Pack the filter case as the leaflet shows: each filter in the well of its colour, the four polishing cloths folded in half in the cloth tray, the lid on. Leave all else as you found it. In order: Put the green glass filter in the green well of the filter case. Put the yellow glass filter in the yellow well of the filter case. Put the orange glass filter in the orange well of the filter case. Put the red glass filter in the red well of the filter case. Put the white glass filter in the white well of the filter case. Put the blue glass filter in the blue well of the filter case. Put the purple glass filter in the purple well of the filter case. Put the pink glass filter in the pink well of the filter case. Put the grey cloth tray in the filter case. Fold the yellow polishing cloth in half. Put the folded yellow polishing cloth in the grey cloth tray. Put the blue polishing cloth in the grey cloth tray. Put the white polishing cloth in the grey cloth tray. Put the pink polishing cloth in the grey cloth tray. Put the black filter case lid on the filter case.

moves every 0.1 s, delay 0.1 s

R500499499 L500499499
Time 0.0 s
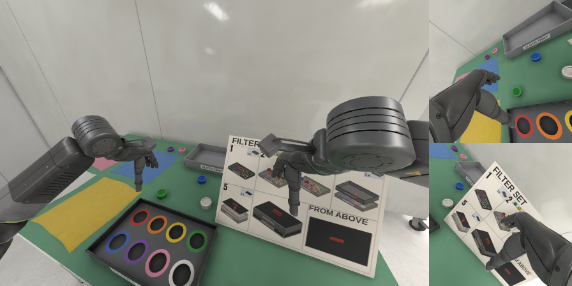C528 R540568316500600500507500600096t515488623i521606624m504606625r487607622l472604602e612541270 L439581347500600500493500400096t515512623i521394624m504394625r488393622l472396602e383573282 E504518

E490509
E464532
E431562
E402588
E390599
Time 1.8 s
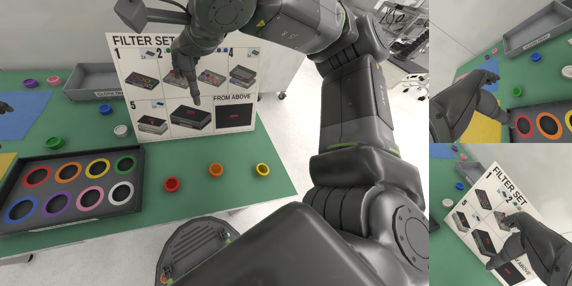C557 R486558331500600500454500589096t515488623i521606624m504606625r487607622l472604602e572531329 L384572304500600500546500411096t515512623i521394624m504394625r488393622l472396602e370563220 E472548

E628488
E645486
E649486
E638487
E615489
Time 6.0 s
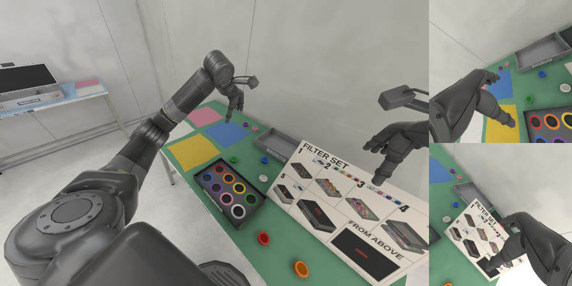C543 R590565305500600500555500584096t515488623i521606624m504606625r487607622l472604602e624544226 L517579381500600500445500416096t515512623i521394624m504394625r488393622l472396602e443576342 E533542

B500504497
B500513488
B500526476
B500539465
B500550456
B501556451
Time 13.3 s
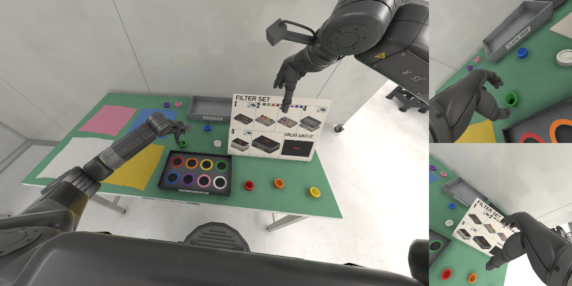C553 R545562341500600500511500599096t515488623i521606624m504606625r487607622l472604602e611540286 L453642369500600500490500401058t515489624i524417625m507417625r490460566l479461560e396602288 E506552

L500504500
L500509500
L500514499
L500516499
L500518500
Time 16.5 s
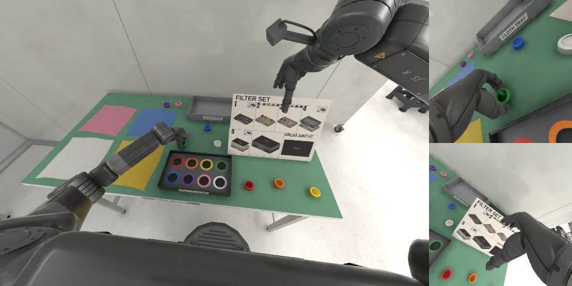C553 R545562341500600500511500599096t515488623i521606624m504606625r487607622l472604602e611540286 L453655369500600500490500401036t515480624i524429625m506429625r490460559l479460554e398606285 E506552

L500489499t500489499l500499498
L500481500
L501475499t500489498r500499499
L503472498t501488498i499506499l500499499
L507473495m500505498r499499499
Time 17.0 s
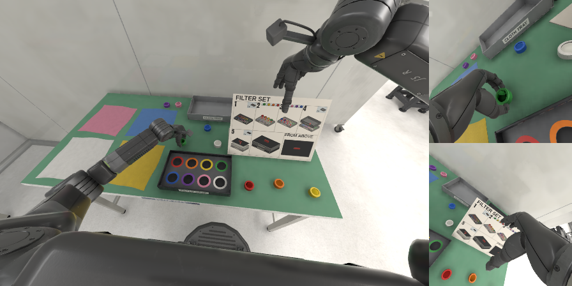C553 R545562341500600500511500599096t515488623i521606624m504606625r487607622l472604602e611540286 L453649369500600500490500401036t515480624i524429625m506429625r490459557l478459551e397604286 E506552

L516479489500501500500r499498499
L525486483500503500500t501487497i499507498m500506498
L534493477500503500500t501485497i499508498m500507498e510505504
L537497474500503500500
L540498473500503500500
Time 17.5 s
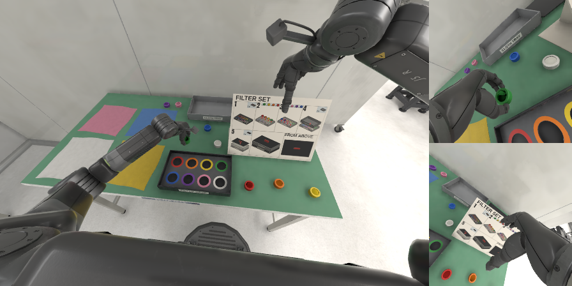C553 R545562341500600500511500599096t515488623i521606624m504606625r487607622l472604602e611540286 L462640363500600500487500401035t515479624i524429625m506429625r490457556l478458551e399604288 E506552

L540499473500503500500
L540499473500503500500
L540500472500504500500
L539499472500504500500
L539499472500503500500
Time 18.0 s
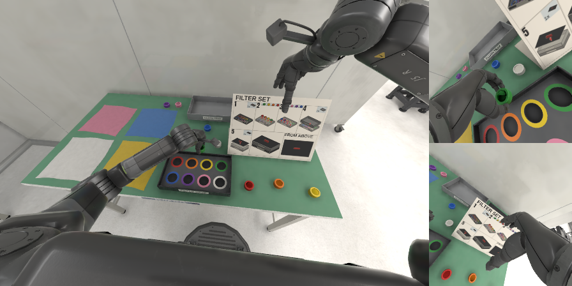C553 R545562341500600500511500599096t515488623i521606624m504606625r487607622l472604602e611540286 L482640350500600500482500402035t515479624i524429625m506429625r490457556l478458551e409610290 E506552

L539499473500503500500e527509504
L537500475500503500500e527508504
L532502479500503500500e523507501
L524507483e518507498
L514513489
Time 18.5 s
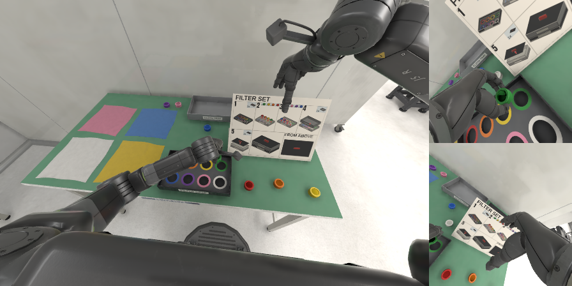C553 R545562341499600500511500599096t515488623i521606624m504606625r487607622l472604602e611540286 L500640338500600501476500403035t515479624i524429625m506429625r490457556l478458551e422615291 E506552

L506518493
L502517497500501499500
L500513499
hold
hold
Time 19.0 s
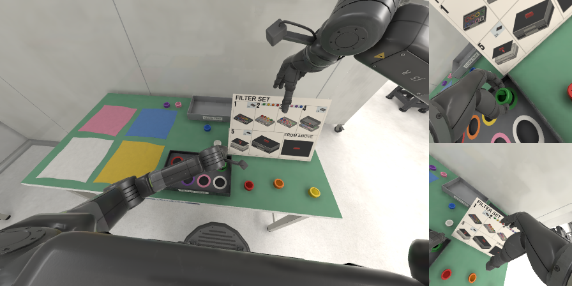C553 R545562341499600500511500599096t515488623i521606624m504606625r487607622l472604602e611540286 L505648335500600500475500403035t515479624i524429625m506429625r490457556l478458551e424617288 E506552

hold
L499499499
hold
hold
L499499499
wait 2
L499502500500499500500
L498504500
L499506500
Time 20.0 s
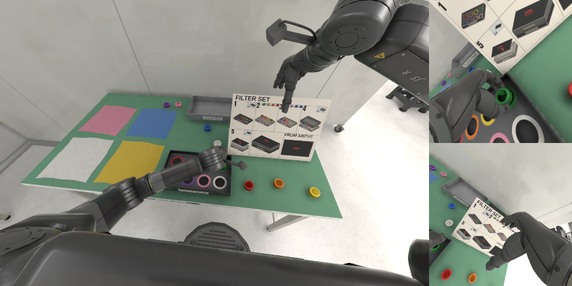C553 R545562341499600500511500599096t515488623i521606624m504606625r487607622l472604602e611540286 L504649335500600500475500403035t515479624i524429625m506429625r490457556l478458551e424618288 E506552

L499505500
L499503500500500501500
hold
hold
Lt501489498i499506499m500505499
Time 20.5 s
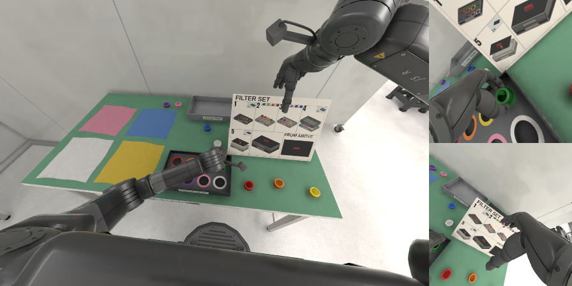C553 R545562341499600500511500599096t515488623i521606624m504606625r487607622l472604602e611540286 L504651335499600500476500403035t515479624i524429625m506429625r490457556l478458551e424618287 E506552

Lt500496500i500502500m500502500
Lt500501500i500499500m500499500
Lt500501500i500499500m500499500
Lt500501500i500498500m500498500
Lt500502500i500497500m500497500
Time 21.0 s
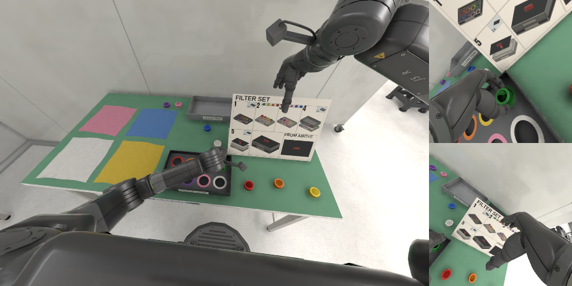C553 R545562341499600500511500599096t515488623i521606624m504606625r487607622l472604602e611540287 L504651335499600500476500403038t515481625i524428625m506429625r490457556l478458551e424618287 E506552

Lt500505500i500494500m500492500r500501501l500501501
Lt500507500i500494500m500489500r500501502l501503503
Lt500506500m500488500r500502506l501503504
Lt500502500m500487500r500501504l501501505
Lt500499500m500487500l500500503
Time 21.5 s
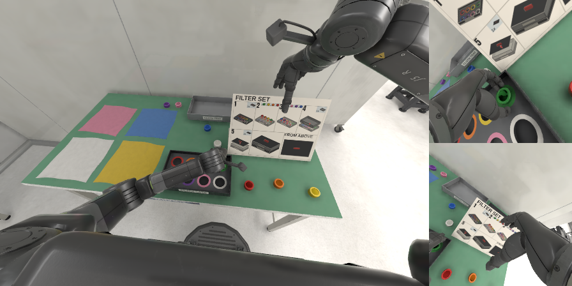C553 R545562341499600500511500599096t515488623i521606624m504606625r487607622l472604602e611540287 L504651335499600500476500403050t515488625i524421625m506426624r490459559l478461554e424618287 E506552

Lm501487501r500502503
Lm501486501r500502503l500500502
Lm501486501r500501503
Lm501485501l501500502
Lr500499501
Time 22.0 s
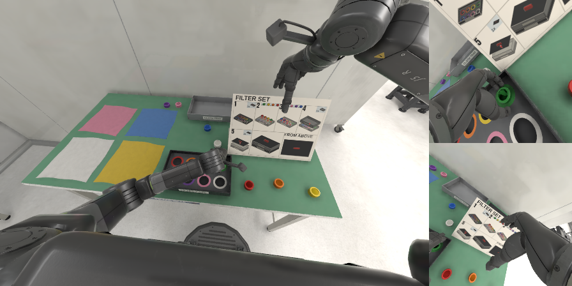C553 R545562341499600500511500599096t515488623i521606624m504606625r487607622l472604602e611540287 L504651335499600500476500403051t515487625i524420625m506422624r490461564l478461558e424618287 E506552

Lm500487501r500499501l501500501
Lm500488501r500499501
hold
hold
Li499500500m501492500
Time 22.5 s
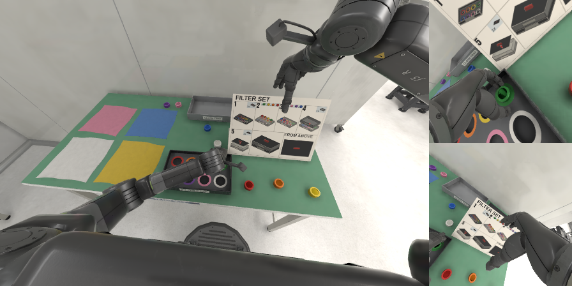C553 R545562341499600500511500599096t515488623i521606624m504606625r487607622l472604602e611540287 L504651335499600500476500403054t515487625i524419625m506417626r490460566l479461559e424618287 E506552

hold
Lm500495500
Li500502500m500496500
Lm500497500
Lm500498501
Li500503500m500499501
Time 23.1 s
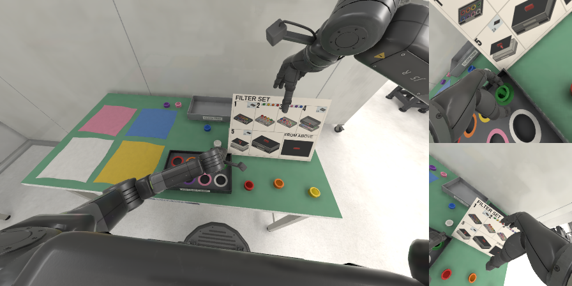C553 R545562341499600500511500599096t515488623i521606624m504606625r487607622l472604602e611540287 L504651335499600500476500403055t515487625i524418625m506415626r490460566l479461559e424618287 E506552

L500496499m501500500
L499493499i500503500m500501500
L499489499m500502500
L499487498m500504500
L499484498m500503499
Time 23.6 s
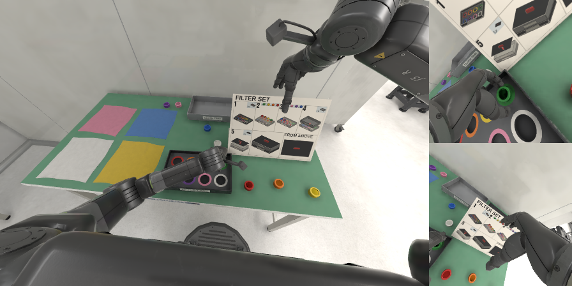C553 R545562341499600500511500599096t515488623i521606624m504606625r487607622l472604602e611540286 L504649335499600500476500403054t515487625i524420626m507416626r490460566l479461559e424618288 E506552

L499482499i500499500m500502499
L500476500
L499470500t500503500i500496500m500498500e503492512
L493466502i500496500m500497500e499489514
L485469503
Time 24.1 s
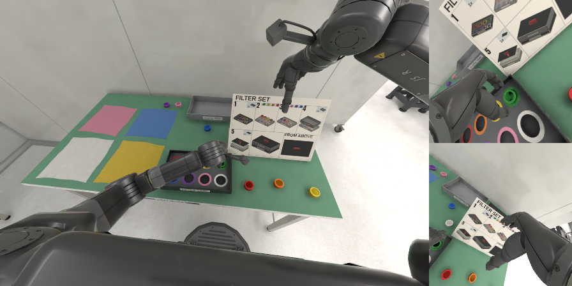C553 R545562341499600500511500599096t515488623i521606624m504606625r487607622l472604602e611540286 L504639335500600500476500403053t515487625i524420625m507419625r490460566l479461559e425616291 E506552

L474475507
L464482510
L456489513
L454494514
L453496514
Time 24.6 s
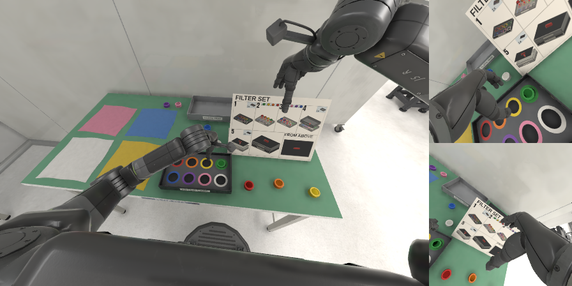C553 R545562341499600500511500599096t515488623i521606624m504606625r487607622l472604602e611540286 L491628339499600500476500403058t515490625i524417625m507417625r490460566l479461559e415610293 E506552

L454496513500501499500
L454496513e460483486
L454496513e462481486
L454496513
L454496513
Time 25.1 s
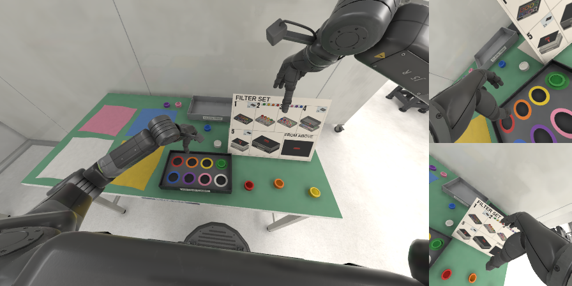C553 R545562341499600500511500599096t515488623i521606624m504606625r487607622l472604602e611540286 L468626347500600500475500403058t515490625i524417625m507416625r490460566l479461559e396603286 E506552

L454496514500501500500
L454495514
L454496513
L454496513
L454496514
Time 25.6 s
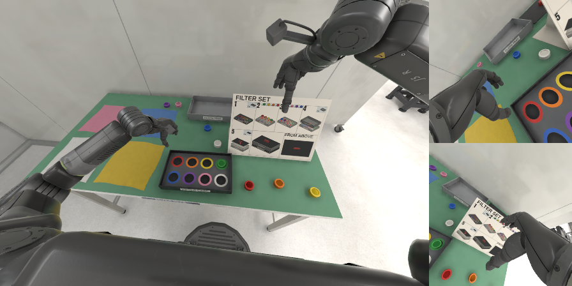C553 R545562341499600500511500599096t515488623i521606624m504606625r487607622l472604602e611540286 L445625354501600500474500403058t515490625i524417625m507416625r490460566l479461559e381594278 E506552

L455495514
L455495514500501500500
L455496513
L455496513
L456496512
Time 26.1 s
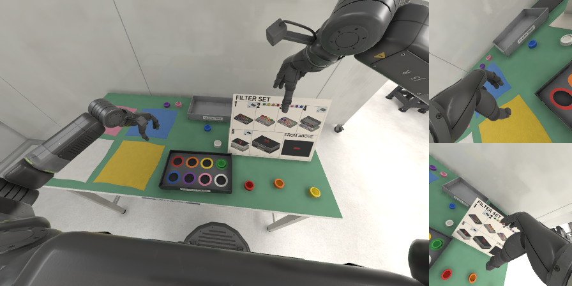C553 R545562341500600500511500599096t515488623i521606624m504606625r487607622l472604602e612540286 L422623361501600500473500404058t515490625i524417625m507416625r490460566l479461559e373585272 E506552

L461495512
L467496510
L478497507
L486498503
L494498501
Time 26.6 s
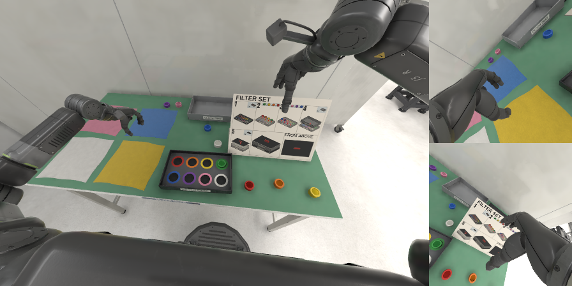C553 R545562341500600500511500599096t515488623i521606624m504606625r487607622l472604602e612540286 L404622367501600499473500404058t515490625i524417625m507416625r490460566l479461559e371580271 E506552

hold
hold
hold
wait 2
L503498499
hold
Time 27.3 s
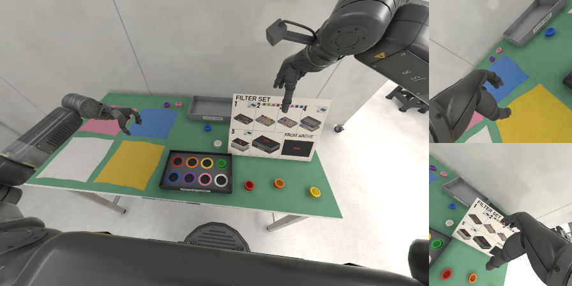C553 R545562341500600500511500599096t515488623i521606624m504606625r487607622l472604602e612540286 L402622367501600500473500404058t515490625i524417625m507416625r490460566l479461559e371580271 E506552

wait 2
L501498499
Ri501500500r500495501
Rm501500500r500472499l501485506
Ri502500500m502500500r501441477l505454502
Rr502443452l507438477
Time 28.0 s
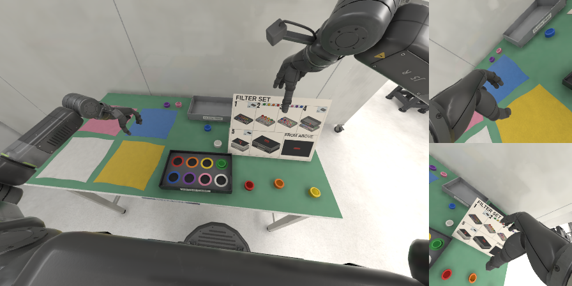C553 R545562341500600500511500599096t515488623i522605624m505606625r487585622l473594607e612540286 L402622367501600500473500404058t515490625i524417625m507416625r490460566l479461559e371580271 E506552

Rr504469449l505456453
Rl502485461
Rl501500480
hold
Rl501500498
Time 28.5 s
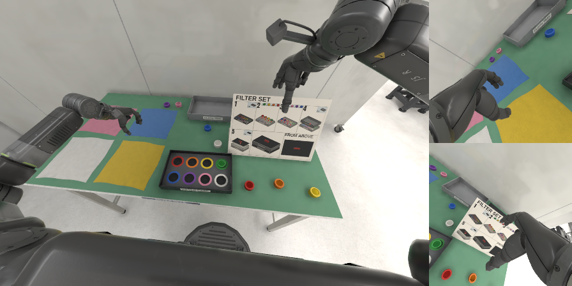C553 R545562341500600500511500599096t515488623i523606624m506606625r490540567l478539563e612540286 L402622367501600500473500404058t515490625i524417625m507416625r490460566l479461559e371580271 E506552

R500501498499500502500l500500499
R497505496498501506500l500500499
R494510494495503510500
R492514491493505515500e507509494
R489517488490506520500e509509491
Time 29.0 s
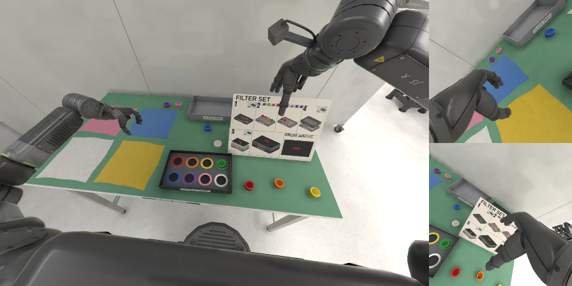C553 R543565340490599496513505599096t515488623i523606624m506606625r490540567l479539560e612542286 L402622367501600500473500404058t515490625i524417625m507416625r490460566l479461559e371580271 E506552

R486518484487508525500e512514488
R482518481483511530500e513517487
R481516479479515533500e513519485
R480511477475519536500e515519481
R481506477471523539500e515520478
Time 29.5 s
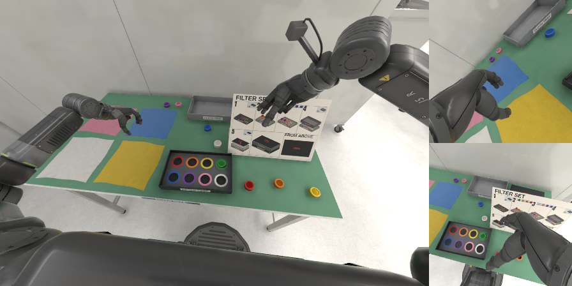C553 R532573331443579477520541589096t515488623i523606624m506606625r490540567l479539560e618549280 L402622367501600500473500404058t515490625i524417625m507416625r490460566l479461559e371580271 E506552

R483500479467526541500e516518474
R487494483461530542500e517519471
R493489489455533544500e516518468
R502486497451535544500
R512485506446538544500
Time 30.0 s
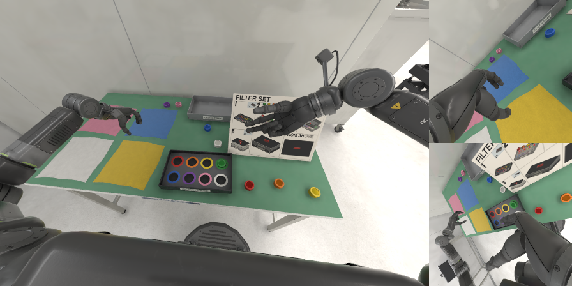C553 R523568324401506491502594535096t515488623i523606624m506606625r490540567l479539560e626559267 L402622367501600500473500404058t515490625i524417625m507416625r490460566l479461559e371580271 E506552

R522489514442539544500
R532495519440539544500
R542505523439539544500
R551516523437540545500
R557527520438540545500
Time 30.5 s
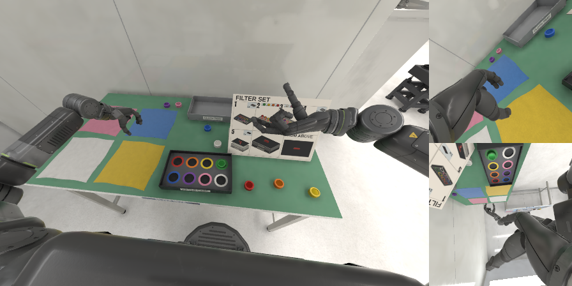C553 R539565336438471573431563466096t515488623i523606624m506606625r490540567l479539560e632563249 L402622367501600500473500404058t515490625i524417625m507416625r490460566l479461559e371580271 E506552

R561538515439541544500
R562546507442542543500
R561551497446542542500
R559554487450543540500
R555554477454543536500
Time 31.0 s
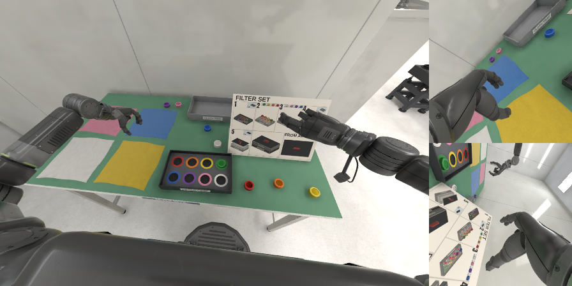C553 R572589340502543590404474514096t515488623i523606624m506606625r490540567l479539560e635557232 L402622368501600500473500404058t515490625i524417625m507416625r490460566l479461559e370580271 E506552

R550550470459543533500
R544546465463541529500
R537541462467539525500
R531536461472536520500
R526530462476533516500e497482493
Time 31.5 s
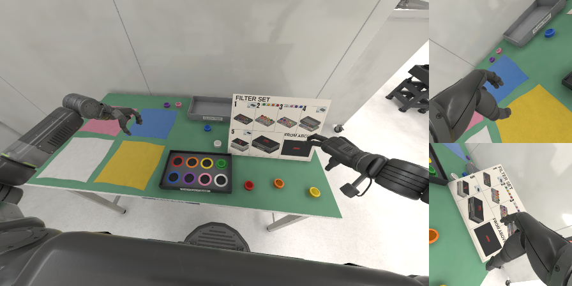C553 R595615322511593536461471588096t515488623i523606624m506606625r490540567l479539560e634548221 L402622368500600500473500404058t515490625i524417625m507416625r490460566l479461559e370580271 E506552

R522523465480529512500
R517517470483524509500
R512512476487519507500
R508509482491513505500
R505505490495507503500
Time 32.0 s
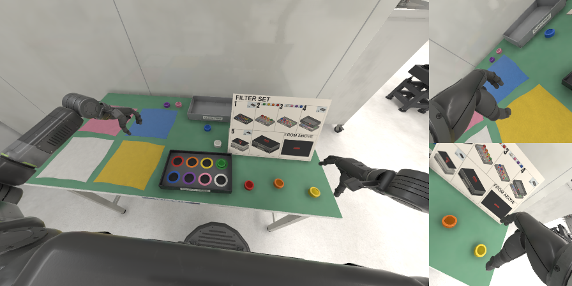C553 R604625305501600503506497600096t515488623i523606624m506606625r490540567l479539560e633540218 L402621368501600500473500404058t515490625i524417625m507416625r490460566l479461559e370580271 E506552

R502501496498503501500
R500500500499501500500
hold
hold
hold
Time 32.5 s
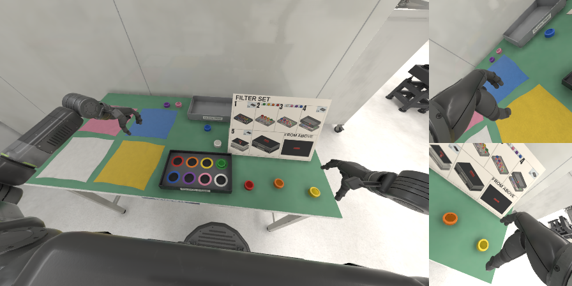C553 R604626303500600500511500599096t515488623i523606624m506606625r490540567l479539560e633539218 L402621368500600500473500404058t515490625i524417625m507416625r490460566l479461559e370580271 E506552

hold
hold
R500499501
hold
hold
R500499500
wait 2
R500503500t500505501i500491501m500494500
R501508500t500511501i500486501m500489500
R501516500t500511501i500487500m500488500
R501523500t500512500i501489500m500488500
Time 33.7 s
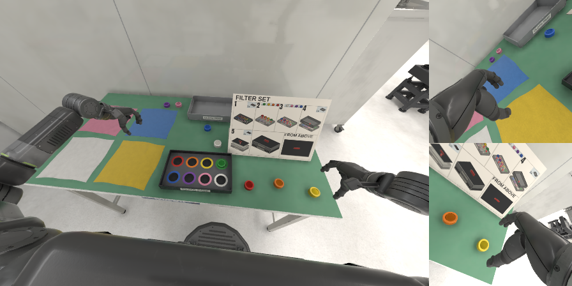C553 R604628304500600500511500599085t515496624i523594625m506598625r490540567l479539560e633540218 L402621368500600500473500404058t515490625i524417625m507416625r490460566l479461559e370580271 E506552

R500531501t500512500i501495500m500488500
R501535501t500505500i500495500m500495500
R500532500t500505500i500497500m500495500
R500527500t500509500i499495500m500496499r500501499l500500499
R500520500t500501500i500499500m501498500l501500500
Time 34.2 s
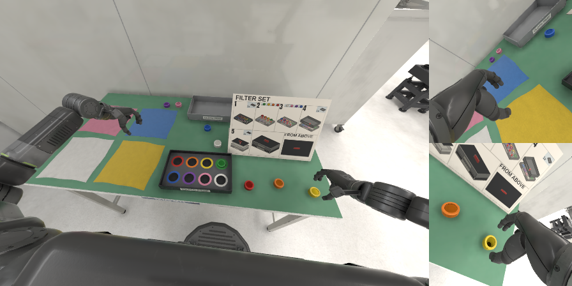C553 R605643304500600500511500599061t515508624i524584625m506585625r490540567l479539560e634549223 L402621368500600500473500404058t515490625i524417625m507416625r490460566l479461559e370580271 E506552

R500517500t500506500i500496500m500496500
R501515500t500498500i500501500m500500501
R500514500m500501500
R500512500i500502500
R500510500
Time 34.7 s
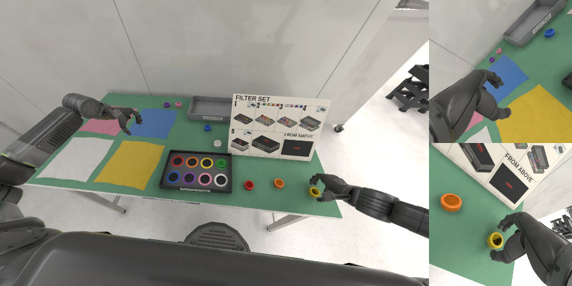C553 R605652304500600500511500599057t515511624i523583625m506583625r490540566l479539560e635555225 L402621368500600500473500404058t515490625i524417625m507416625r490460566l479461559e370580271 E506552

hold
hold
hold
Rt500503500i500497500m500497500
Rt500505500i500495500m500495500
Rt500505500i500495500m500495500
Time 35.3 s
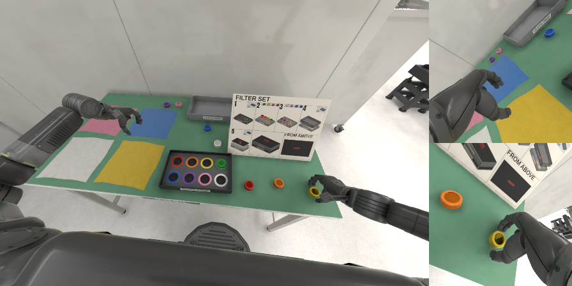C553 R605654304500600500511500599055t515512624i524581625m506582625r490540566l479539560e634557226 L402621368500600500473500404058t515490625i524417625m507416625r490460566l479461559e370580271 E506552

Rt500504500i500495500m500495500
Rt500504500i500495500m500495500
Rt500504500i500495500m500495500
Rt500504500i500495500m500495500
Rt500504500i500495500m500495500
